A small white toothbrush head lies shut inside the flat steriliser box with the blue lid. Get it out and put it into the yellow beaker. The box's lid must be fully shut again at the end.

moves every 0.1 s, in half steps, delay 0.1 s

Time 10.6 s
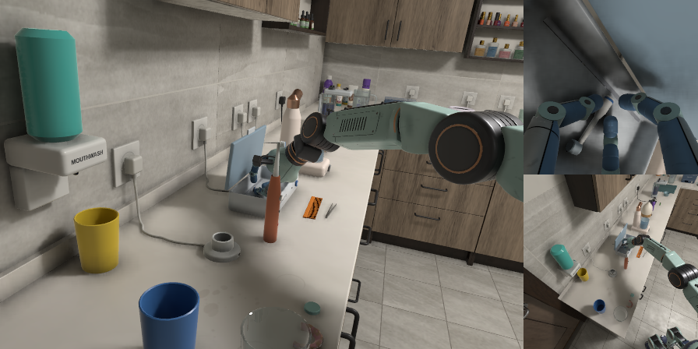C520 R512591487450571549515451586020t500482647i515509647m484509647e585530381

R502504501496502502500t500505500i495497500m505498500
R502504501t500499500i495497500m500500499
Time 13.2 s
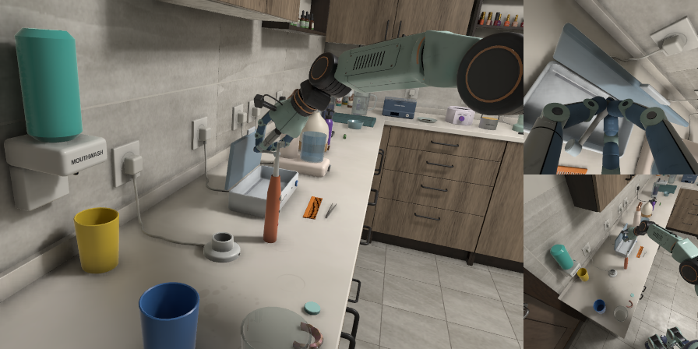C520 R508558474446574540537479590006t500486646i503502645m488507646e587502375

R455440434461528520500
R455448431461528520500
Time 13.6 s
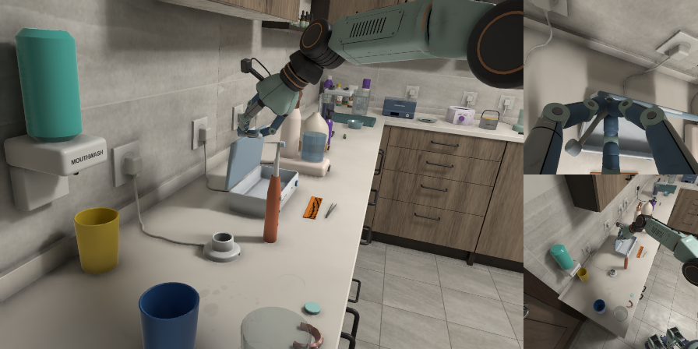C520 R500547461443576531555508583006t500486646i503502645m488507646e585496370

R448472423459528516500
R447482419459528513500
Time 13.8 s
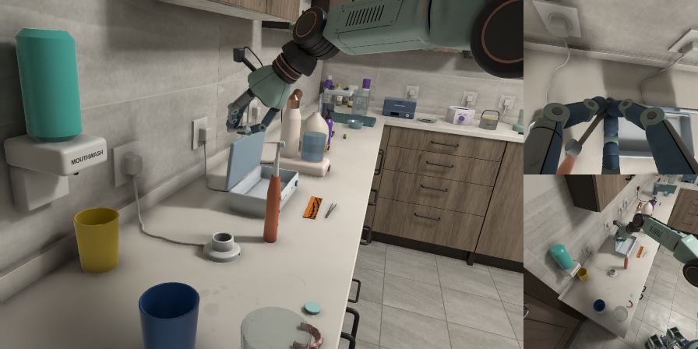C520 R494544452441576526563523574005t500487646i503502645m488507645e583493367

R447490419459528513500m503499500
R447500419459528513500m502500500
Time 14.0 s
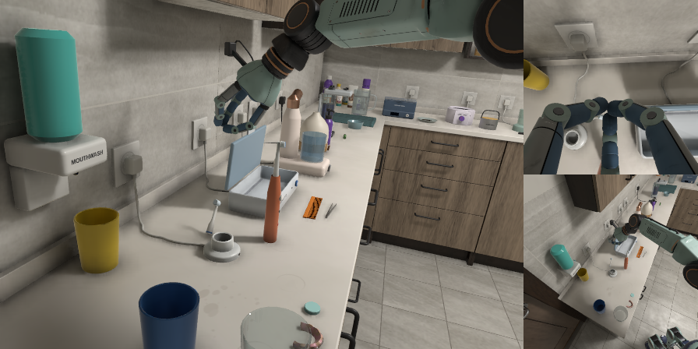C520 R488542443440577520569537563003t500488645i503502645m488505645e582490364

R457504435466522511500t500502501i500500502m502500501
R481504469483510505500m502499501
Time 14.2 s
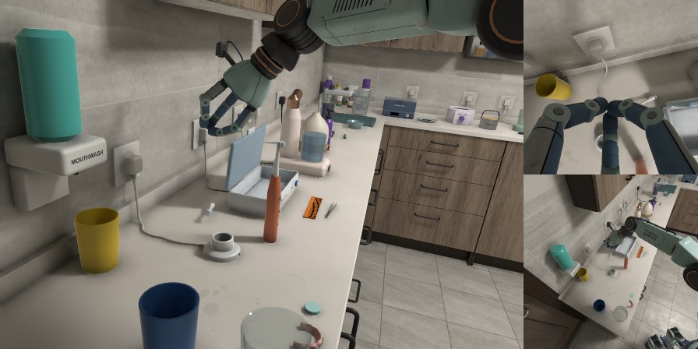C520 R482542434438577515572549549003t500488645i504502645m489505645e580488361

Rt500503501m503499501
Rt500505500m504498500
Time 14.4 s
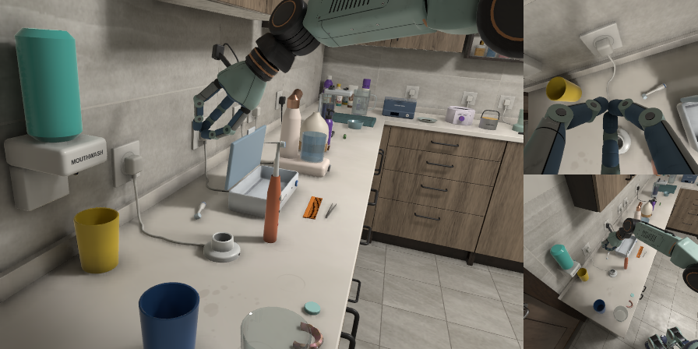C520 R481542432437577513573552544003t500489647i504502647m490505647e579487360

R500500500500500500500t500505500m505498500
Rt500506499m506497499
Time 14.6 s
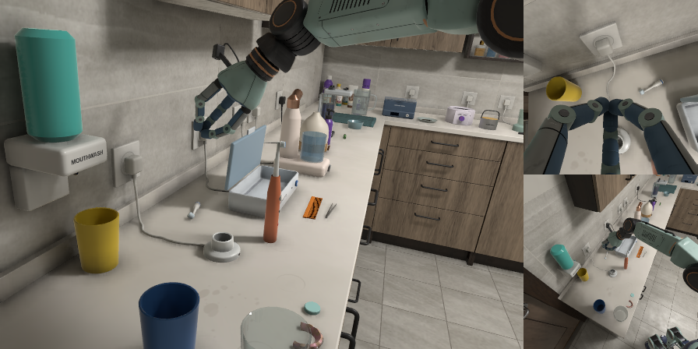C520 R481542432437577513573552544001t500490647i504503647m491505647e579487360

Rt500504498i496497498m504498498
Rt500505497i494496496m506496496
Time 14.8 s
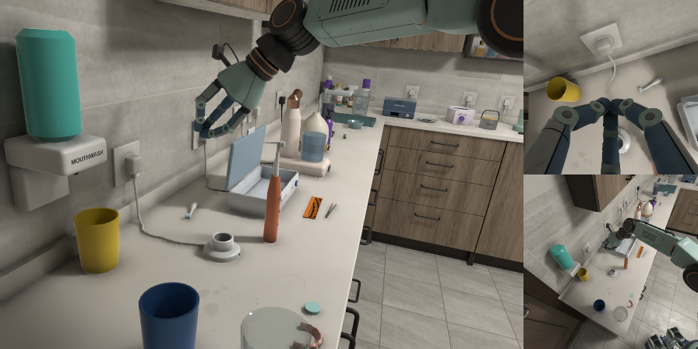C520 R481542432437577513573552544000t500492648i505504648m492504648e579487360

R498504503503500500500i495496496m506497496
R487514510511498496500t500498499i501500498m500500498
R476526517522498489500t500489500i511506500m492506500
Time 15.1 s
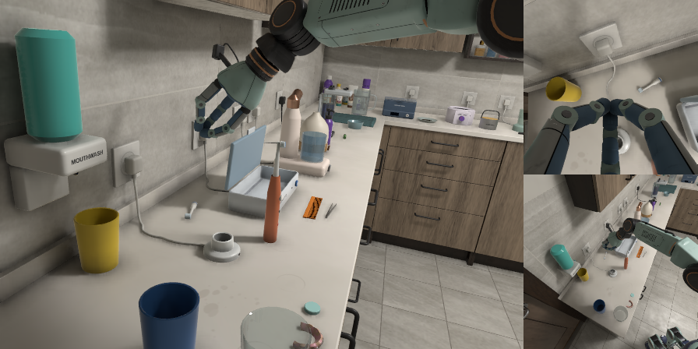C520 R481543433437576514573552545000t500492647i505503647m492504647e579487360

R466542527531498484500t500485500i515508500m488508500
R460552535539496480500i514508500m489507500
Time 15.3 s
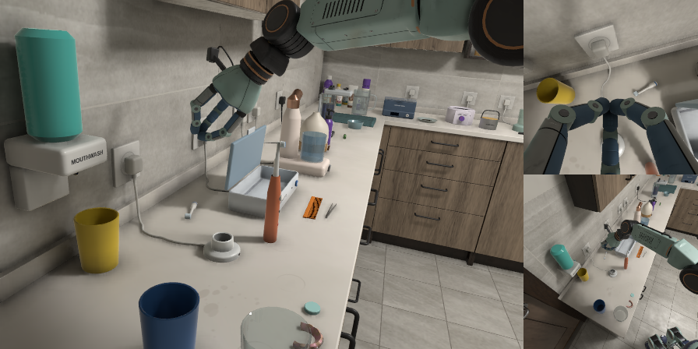C520 R479545434440578519574545549004t500488647i507504646m491505646e576490360

R464562535543496478500
R474566536544496476500i504502500
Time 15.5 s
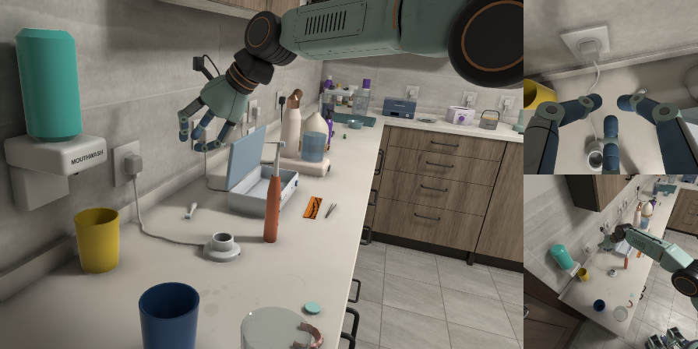C520 R474551438446579529576532556025t500478647i517510646m483510647e571497360

R485570534544496474500m498501500
R495574532544498474500
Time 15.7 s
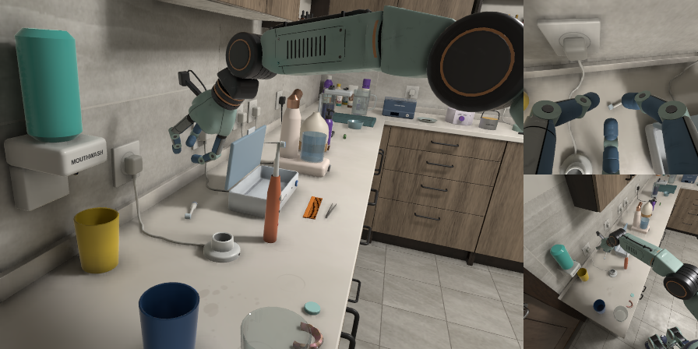C520 R471560444454577544577511562031t500476647i520512646m480512646e565507359

R510574526544498474500
R521568519541496474500
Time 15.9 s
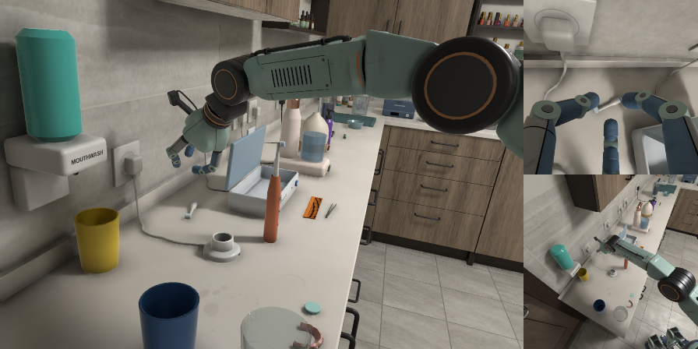C520 R471566446459574553577498564032t500476647i520512646m479512646e564509358

R528558512535498475500
R529546508527500478500
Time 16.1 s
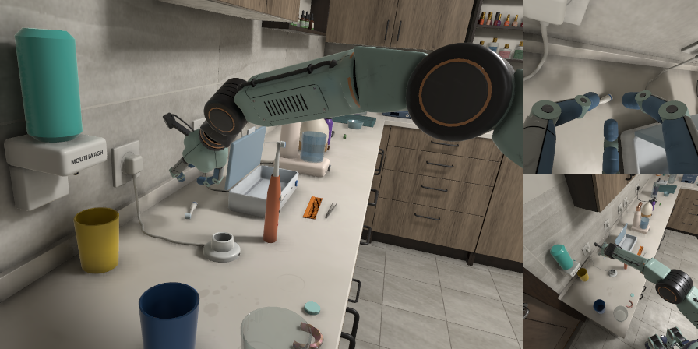C520 R473574449465569563575480563032t500476647i520512646m479512646e562510357

R522532505520500485500
R513520503513500490500
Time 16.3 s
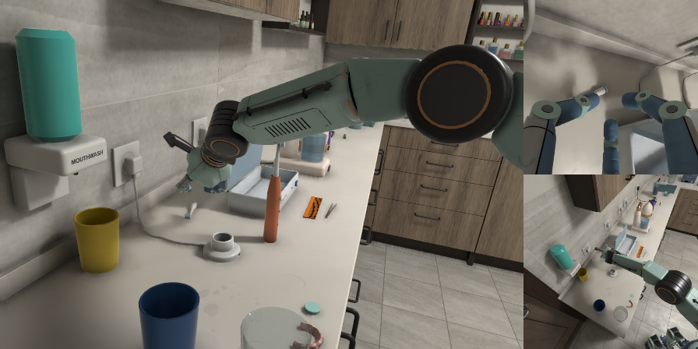C520 R477579450470565570572467561032t500476647i520512646m479512646e561510356

R507510501
R503504500503500500500
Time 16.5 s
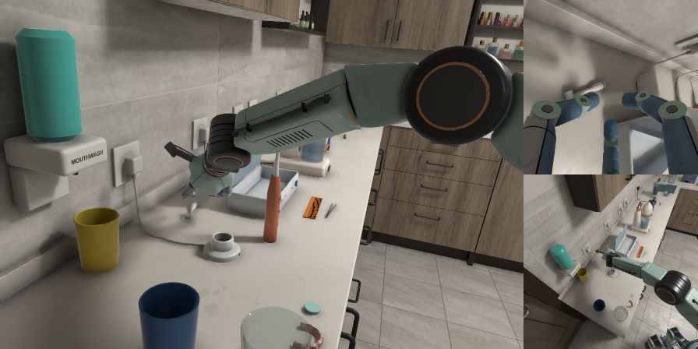C520 R478581450473562573571462559032t500476647i520512646m479512646e561511356

hold
R502500501500500500500
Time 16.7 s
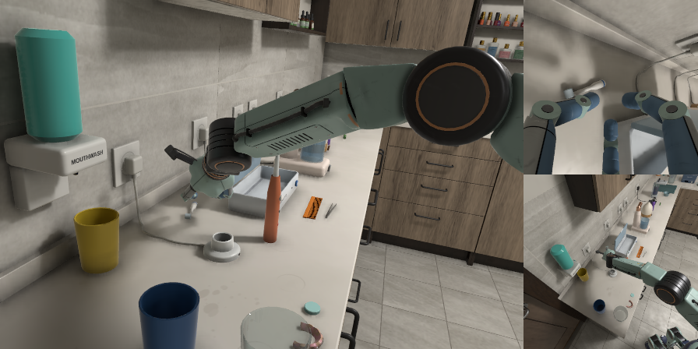C520 R479582450473562574571461559032t500476647i520512646m479512646e561511356

R496502502500498500500t500498499i502501500m498501500
R484514508500496500500
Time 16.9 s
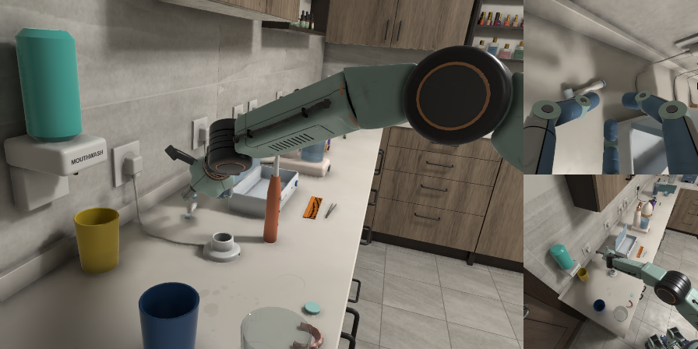C520 R479582450473562574571461559032t500476647i520512646m479512646e561511356

R473526512502492501500t500498500
R470532515503492500500
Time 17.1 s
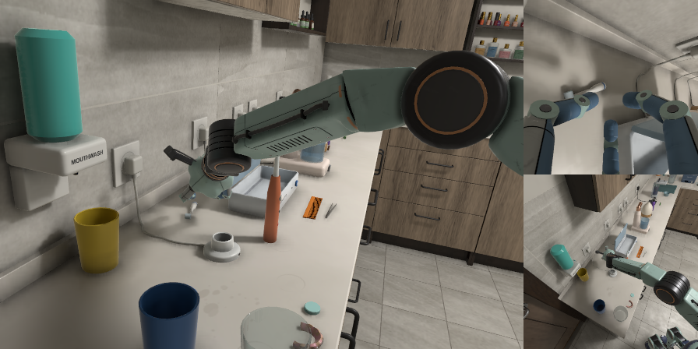C520 R477583451472561574570461560035t500475646i522512646m478513646e560513356

R474530513503492500500
R481528511
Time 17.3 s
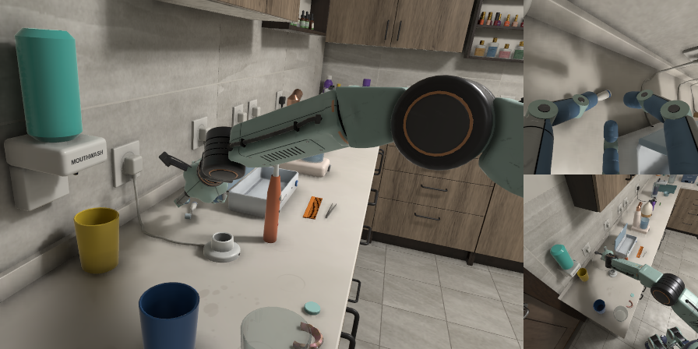C520 R474587452469561573568460562036t500474646i522513646m477513646e559520357

R490526510
R499522507
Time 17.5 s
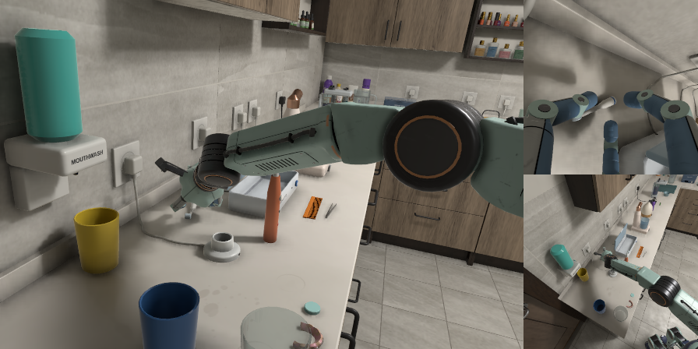C520 R472590453468560573567460563036t500474647i522513646m477513646e558526357

R506516505
R514508501
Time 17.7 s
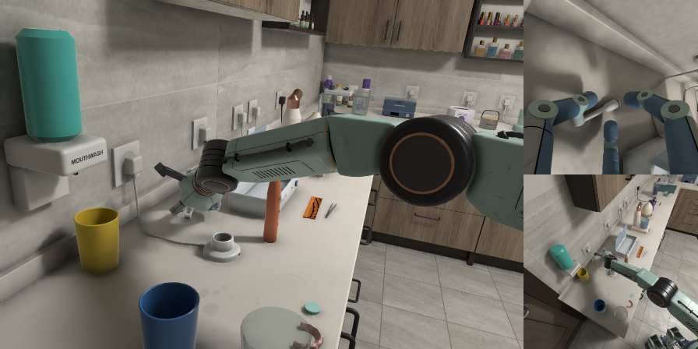C520 R472593454468560573567460563036t500474647i522513646m477513646e558529358

R521502499
R523500500
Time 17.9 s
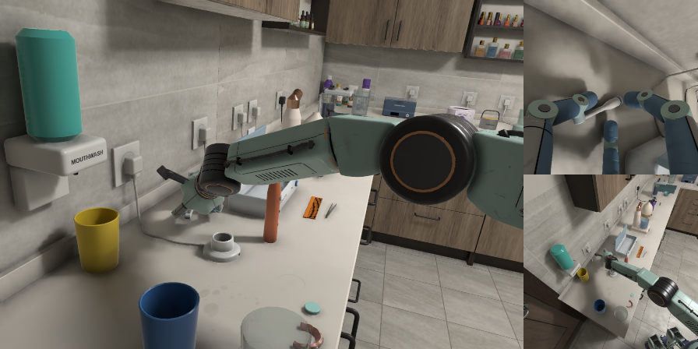C520 R473593454468560573567460563036t500474647i522513646m477513646e559528358

R521500499
R520498501
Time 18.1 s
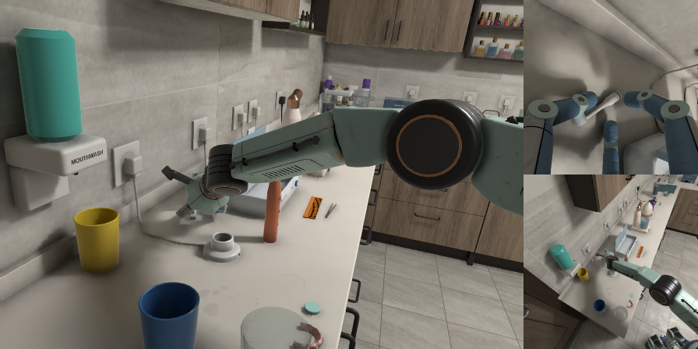C520 R475593454467560573567460563036t500474647i522513646m477513646e560524359

R517500501
R510500500
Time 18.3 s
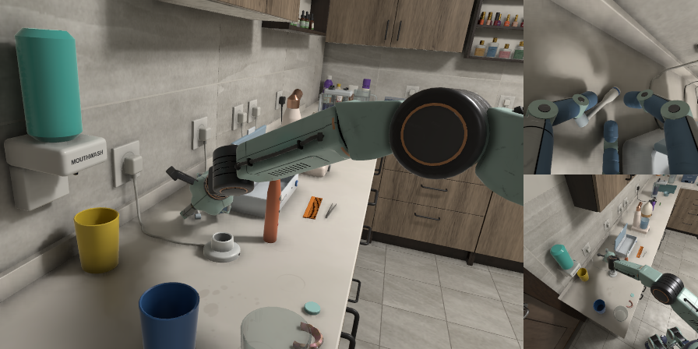C520 R478593454468560573567460563036t500474647i522513646m477513646e561521359

hold
hold
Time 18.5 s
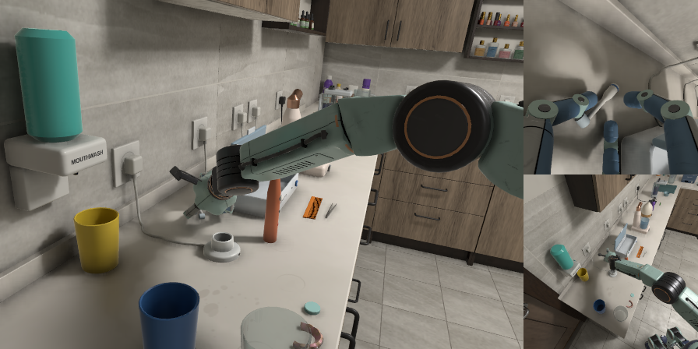C520 R479593454467560573567460563036t500474647i522513646m477513646e561519359

R491500508500498500500t500505500i496498500m504498500
R484502518498498499500
